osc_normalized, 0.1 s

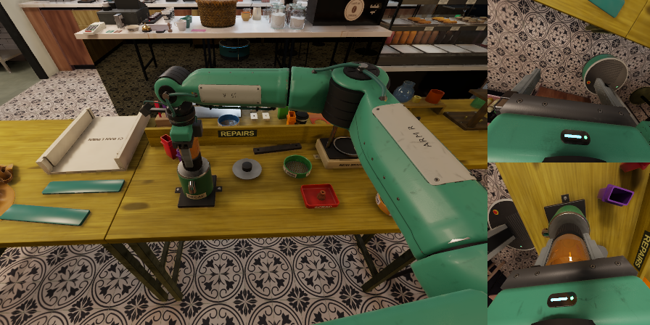R 612 63 162, -1 1 -100, 99 -12 -1, 57. L 379 570 274, 0 0 -100, 0 -100 0, 110. Base. Head -10 44. Camera 135 -11 577, 71 -13 -70, -17 -99 0

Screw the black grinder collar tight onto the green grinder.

[-0.001, -0.006, -0.006, 0.014, -0.001, 0.321, -0.25, 0.000, 0.000, 0.000, 0.000, 0.000, 0.000, -1.00, 0.000, 0.000, 0.000, 0.000, 0.000]
